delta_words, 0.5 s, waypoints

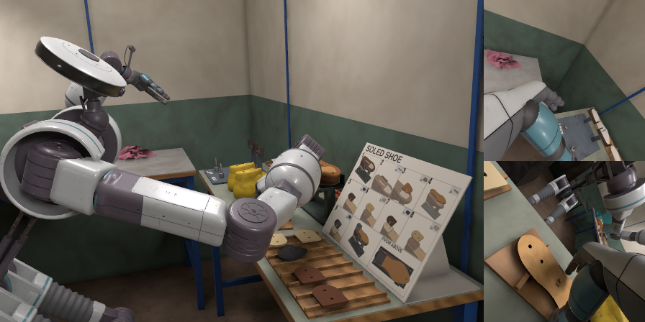R 72 500 1407, -1 87 49, -100 1 -3, 55, tips 21 7 153, 21 109 155, 9 54 92. L -351 136 1897, 80 58 -15, 5 -31 -95, 119, tips 21 14 152, 30 -130 154, 6 -130 154. Base. Camera 531, -1 23 97, 100 6 0

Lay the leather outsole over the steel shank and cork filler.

R down 3 cw 1 close 8t500506500i500496500m500500500 L right 1 near 1 B500500500
